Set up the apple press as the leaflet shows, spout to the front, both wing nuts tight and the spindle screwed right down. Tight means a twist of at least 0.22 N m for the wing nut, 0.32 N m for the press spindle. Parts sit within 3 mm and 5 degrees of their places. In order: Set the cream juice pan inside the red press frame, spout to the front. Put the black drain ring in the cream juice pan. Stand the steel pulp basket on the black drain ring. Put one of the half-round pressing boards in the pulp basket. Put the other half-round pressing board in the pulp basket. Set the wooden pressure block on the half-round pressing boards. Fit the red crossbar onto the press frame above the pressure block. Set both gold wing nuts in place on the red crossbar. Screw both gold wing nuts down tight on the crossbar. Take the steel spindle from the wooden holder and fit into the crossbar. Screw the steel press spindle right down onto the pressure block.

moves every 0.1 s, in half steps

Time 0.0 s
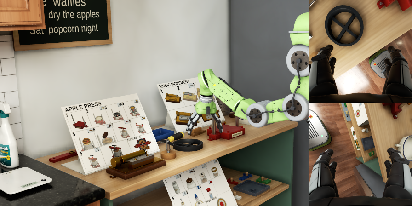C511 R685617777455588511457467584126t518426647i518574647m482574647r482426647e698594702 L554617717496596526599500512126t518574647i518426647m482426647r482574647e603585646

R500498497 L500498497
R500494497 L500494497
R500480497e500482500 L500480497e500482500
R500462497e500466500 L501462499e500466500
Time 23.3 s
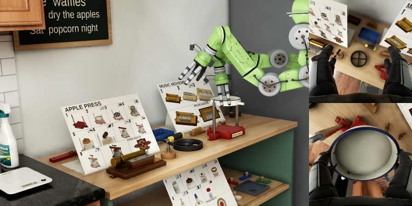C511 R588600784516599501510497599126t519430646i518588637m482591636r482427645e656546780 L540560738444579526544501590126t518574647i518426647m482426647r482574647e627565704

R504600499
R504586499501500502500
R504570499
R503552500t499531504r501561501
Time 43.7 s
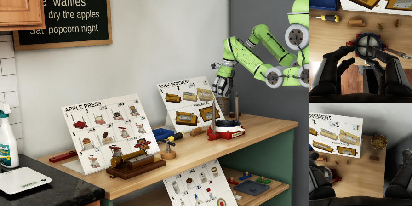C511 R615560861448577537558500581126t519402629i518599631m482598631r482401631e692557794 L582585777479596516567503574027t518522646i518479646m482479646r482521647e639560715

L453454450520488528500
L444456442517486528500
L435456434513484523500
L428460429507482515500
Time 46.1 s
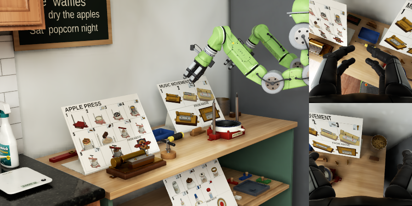C511 R615560861448577537558500581126t519402629i518599631m482598631r482401631e692557794 L541560739444579526544502590027t518522646i518479646m482479646r482521647e630563703

Rt500515512i500484511m500485511r500516511
Rt500520515i500479514m500479514r500522514
Rt500518511i500481511m500481511r500519511
hold
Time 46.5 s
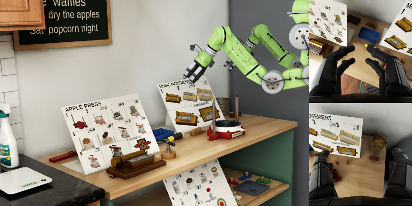C511 R615560861448577537558500581126t519422644i518580644m482580644r482420644e692557794 L541560739444579526544502590027t518522646i518479646m482479646r482521647e630563703

Rt500504502
hold
hold
R500512516500502500500
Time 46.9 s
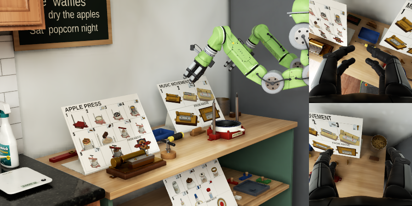C511 R614560861448577537558500581126t519426646i518574646m482574646r482425646e692557794 L541560739444579526544502590027t518522646i518479646m482479646r482521647e630563703

R495526532500506500500
R491540550500510500500
R490550561500512500500
R486560572499518498500
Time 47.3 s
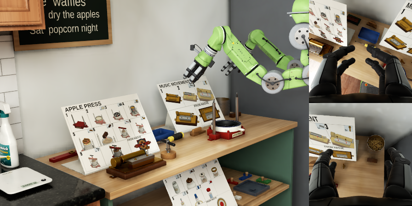C511 R612569872451578540564500577126t519426646i518574646m482574646r482425646e689559798 L541560739444579526544502590027t518522646i518479646m482479646r482521647e630563703

R484566579500524497500
R483570585502528499500
R484570586503528500500
R484572586504528502500
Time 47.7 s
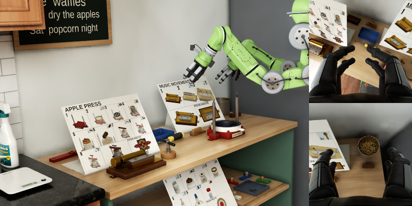C511 R608583890461579548577500564126t519426646i518574646m482574646r482425646e683561805 L541560739444579526544502590027t518522646i518479646m482479646r482521647e630563703

R485572584504528502500
R484572576504524502500
R486570570504520502500
R491564556504516502500
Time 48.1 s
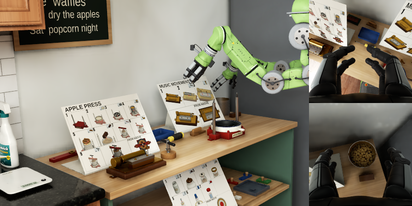C511 R605597904468578554585499552126t519426646i518574646m482574646r482425646e676561814 L541560739444579526544502590027t518522646i518479646m482479646r482521647e630563703

R494554541504512502500
R496546524
R499538511
R501522502501500502500
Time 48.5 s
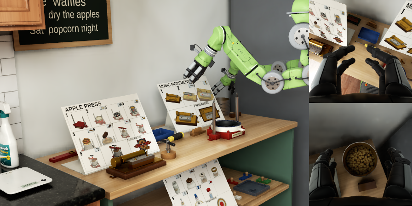C511 R604608911470577556588499548126t519426646i518574646m482574646r482425646e674562817 L541560739444579526544502590027t518522646i518479646m482479646r482521647e630563703

hold
hold
hold
R498514507501498502500
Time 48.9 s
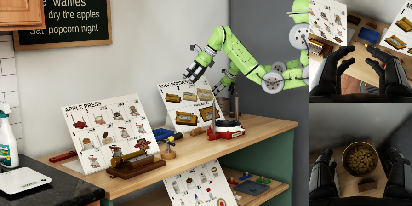C511 R604608911470577557588499548126t519426646i518574646m482574646r482425646e674563817 L541560739444579526544502590027t518522646i518479646m482479646r482521647e630563703

R493532513501494502500
R493540511
R497540502
R500540497
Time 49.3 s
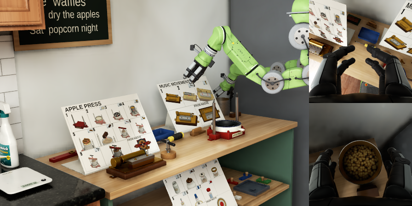C511 R602617913468577556587500550126t519426646i518574646m482574646r482425646e673564819 L541560739444579526544502590027t518522646i518479646m482479646r482521647e630563703

R502540496
R502538496
R503536498
R503530498
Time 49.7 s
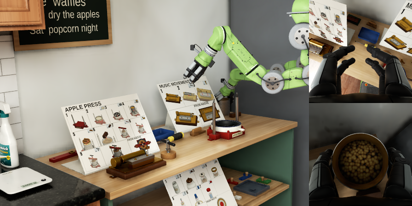C511 R603625913468577556587500550126t519426646i518574646m482574646r482425646e673566819 L541560739444579526544502590027t518522646i518479646m482479646r482521647e630563703

R502520499
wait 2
Rt499502501
Ri500499501
Rm500496501r500504501
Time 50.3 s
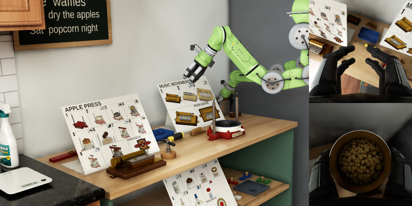C511 R602626913468576556587500550126t518425646i518575646m482574646r482426646e673566820 L541560739444579526544502590027t518522646i518479646m482479646r482521647e630563703

Rt500501500m500491500r500509500
Rm500488500r500513500
Rm500489500r500511500
Rt500502501r500499500
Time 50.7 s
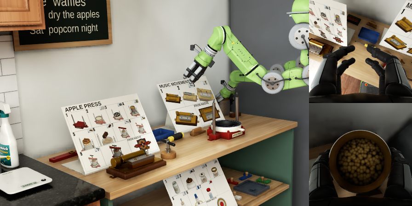C511 R602627913468576556587500550126t518425646i518575646m482564646r482434646e673566820 L541560739444579526544502590027t518522646i518479646m482479646r482521647e630563703

Rt500517505i500474507m500479504r500522504
Rt500534506i500449506m500456501r500547501
Rt500547504i500432499m500437493r500566492
Ri500437499m500436491r500566491
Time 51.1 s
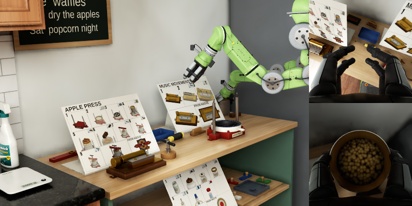C511 R602626913468576556587499550114t519434648i518564648m482563647r482436647e673566820 L541560739444579526544502590027t518522646i518479646m482479646r482521647e630563703

R502492499i500441499m500435490r500566490
R505482496t500538503i500444499m500434490r500567490
R509462485
R514438473m500436491
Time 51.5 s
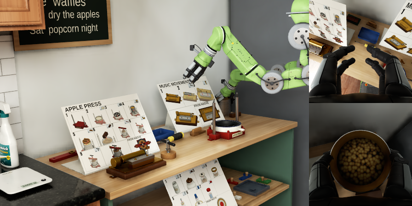C511 R604624911469577555587499550113t518435648i518564647m482563647r482437648e674567818 L540560740444579526544502590027t518522646i518479646m482479646r482521647e630563703

R520412458
R528398445t500538502i500440498m500438492r500563492
R527390440501498502500
R524394437
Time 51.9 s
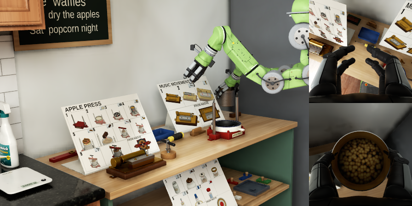C511 R609606900468577556586500551111t518437648i518564648m482563647r482437648e680567809 L541560739444579526544502590027t518522646i518479646m482479646r482521647e630563703

R521400433500494500500
R516404426500490500500
R511412417500486500500
R505418409501484502500
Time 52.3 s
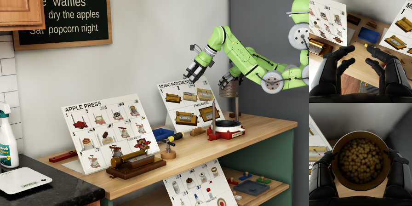C511 R612589885464577553582500557111t518437648i518564648m482563647r482437648e686565800 L541560739444579526544502590027t518522646i518479646m482479646r482521647e630563703

R497428403501482502500
R490436398500482500500 L503498495
R482446394500480500500
R480454394500478500500
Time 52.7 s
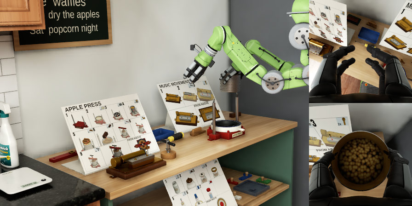C511 R610579864457576548574499567111t518437648i518564648m482563647r482437648e691564792 L541560739444579526544502590027t518522646i518479646m482479646r482521647e630563703

R477460393498478501500
R475460392498478501500
R474462390500476500500
R474462390500476500500
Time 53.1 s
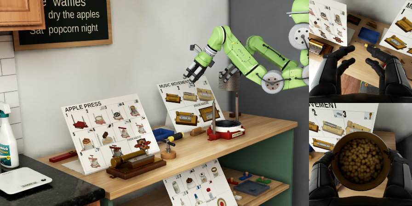C511 R604573843451577541563499578111t518437648i518564648m482563647r482437648e695563785 L541560739444579526544502590027t518522646i518479646m482479646r482521647e630563703

R474462390498476501500
R474462390500476503500
R475462392500478503500
R475462392498478501500
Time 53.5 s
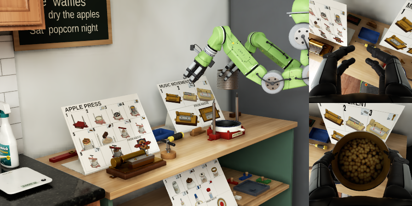C511 R599568821445576533550499587111t518437648i518564648m482563647r482437648e696562782 L541560739444579526544502590027t518522646i518479646m482479646r482521647e630563703

R474466390498478501500
R476472389500478500500
R477488391501480502500
R478508395498482501500
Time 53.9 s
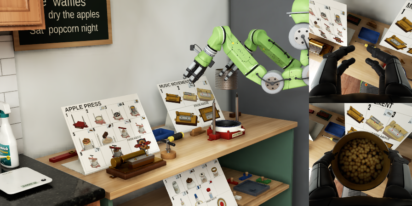C511 R594565801441577526539498592111t518437648i518564648m482563647r482437648e694561779 L541560739444579526544502590027t518522646i518479646m482479646r482521647e630563703

R482542412498484501500
R487570432498486501500
R495594458498488501500
R498600478498492501500
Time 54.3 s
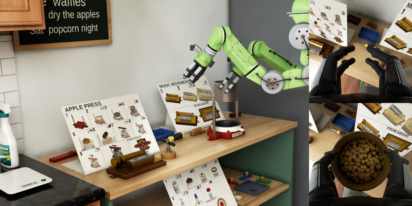C511 R590579787439577520530499595111t518437648i518564648m482563647r482437648e697567777 L541560738444579526544502590027t518522646i518479646m482479646r482521647e630563703

R502598493
R503590498
R504576499
R504560499
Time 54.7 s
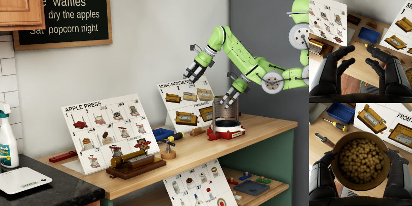C511 R590601786439577519528499596111t518437648i518564648m482563647r482437648e702573777 L541560739444579526544502590027t518522646i518479646m482479646r482521647e630563703

R504544499t500537502m500436491
R504532499
R504514499
hold
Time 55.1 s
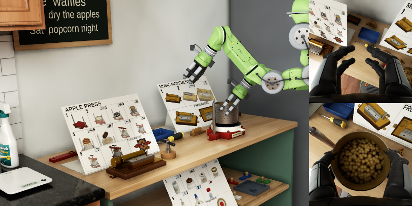C511 R590607786439577519528499596111t518437648i518564648m482563647r482437648e704575777 L541560739444579526544502590027t518522646i518479646m482479646r482521647e630563703

Re492542499
Re490546500
hold
hold
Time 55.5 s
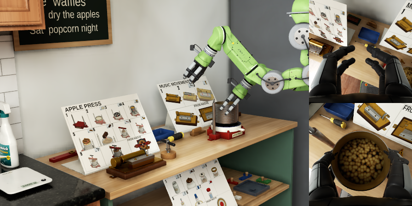C511 R590607786439577519528499596111t518437648i518564648m482563647r482437648e704577777 L541560739444579526544502590027t518522646i518479646m482479646r482521647e630563703

R505494496502498503500
R505494493504498505500
R505502493
R503508498500500503500
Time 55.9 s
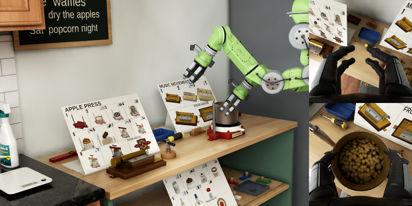C511 R590608785437575519527498596111t518437648i518564648m482563647r482437648e705577777 L541560739444579526544502590027t518522646i518479646m482479646r482521647e630563703

R503516500
R503518500
R504512499
R504506499
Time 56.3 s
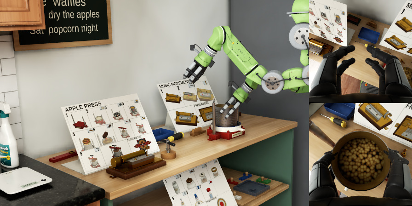C511 R590611785436575519527499596111t518438648i518564648m482563647r482437648e706578777 L541560739444579526544502590027t518522646i518479646m482479646r482521647e630563703

R504506499
R502502499
hold
hold
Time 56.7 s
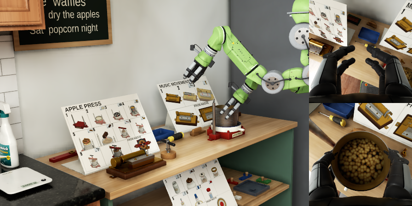C511 R590612785437575519527498596111t518437648i518564648m482563647r482437648e706578777 L541560739444579526544502590027t518522646i518479646m482479646r482521647e630563703

R503504500t500528503i500454502m500451498r500548498
Rt500509502i500484504m500483503r500517503
Rt500499500i500500501m500501500r500499500
Rt500499500i500500501m500501500r500499500
Rt500500501i500499501m500501500r500499500
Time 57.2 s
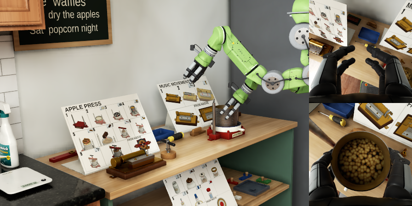C511 R590612785437575520527498596118t518434648i518568647m482565647r482435647e705578777 L541560738444579526544502590027t518522646i518479646m482479646r482521647e630563703

Rt500500501i500499502m500501501r500498501
Rt500497501i500500502m500506501r500494501
Rt500495500i500501501m500507500r500493500
Rt500495499i500501500r500495499
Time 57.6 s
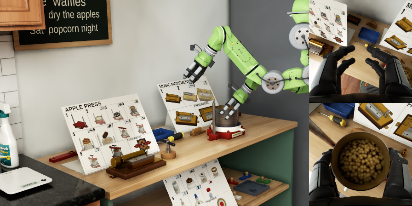C511 R590612785437575519527498596126t518428648i518573647m482572647r482429648e706578777 L541560738444579526544502590027t518522646i518479646m482479646r482521647e630563703

Rt500497499i500501500
R503500500i500501499r500499499
R503492500t500499499
R502480499r500499500
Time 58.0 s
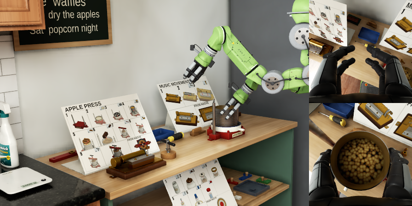C511 R590613785437575519527499596126t518424646i518574647m482574647r482427647e706578777 L541560739444579526544502590027t518522646i518479646m482479646r482521647e630563703

R502464499t500501500r500499500
R502452499
R502436499
R502426499
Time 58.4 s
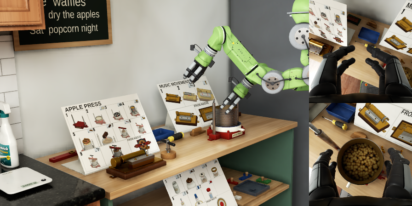C511 R590603785436575519527499596126t518425646i518574646m482574647r482426647e705576777 L541560739444579526544502590027t518522646i518479646m482479646r482521647e630563703

R503422500
R501426502
R501434502
R502444499
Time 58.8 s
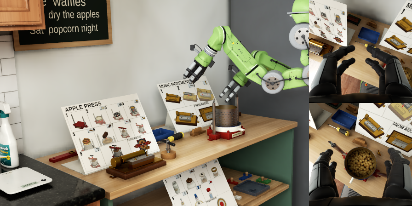C511 R590589785436575519527499596126t518425646i518574646m482574647r482426647e701572777 L541560739444579526544502590027t518522646i518479646m482479646r482521647e630563703

R502454499
R502464499
R503480500
hold
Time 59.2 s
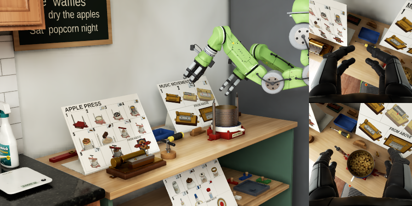C511 R590581785436575519527499596126t518425646i518574646m482574647r482426647e699569777 L541560739444579526544502590027t518522646i518479646m482479646r482521647e630563703

R503498500
hold
R498500501t500504500i500497500m500498500r500503500
R485508507500492497500t500509500i500491500m500492500r500509500
R466520512501482492500t500513500i500488500m500489500r500511500
